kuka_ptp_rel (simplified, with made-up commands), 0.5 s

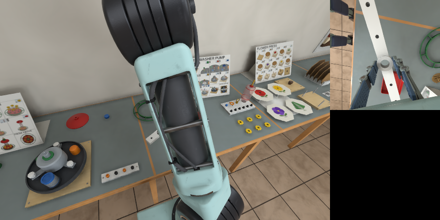R joints -28 26 -45 118 25 46 30, 437 -75 179, 0 -1 -100, 89 46 -1, 45. Torso joints 439. Base. Camera -3 110 727, 67 -22 -71, -31 -95 0

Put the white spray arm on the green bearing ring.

PTP_REL {A1 -23.79, A2 -3.86, A3 -8.74, A4 1.87, A5 -1.69, A6 2.80, A7 36.13}
GRIP(35.4)
